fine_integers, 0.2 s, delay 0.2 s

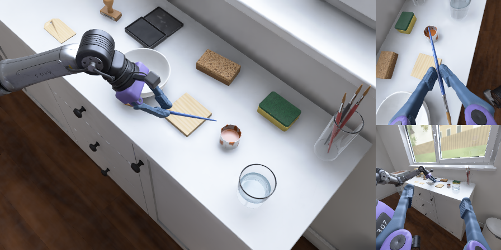R 426 -99 1117, 13 99 -7, 92 -15 -36, 100. L 447 531 903, 62 -15 -77, -26 -97 -2, 6. Camera 473 62 1638, 3 50 -87, 100 -3 2
42622,-9925,111742,-14967,-8890,-10024,10000,44714,53055,90267,28689,-3826,10343,640

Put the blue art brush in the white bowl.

42622,-9935,111738,-14972,-8890,-10026,10000,44550,59542,91493,29674,565,11496,0
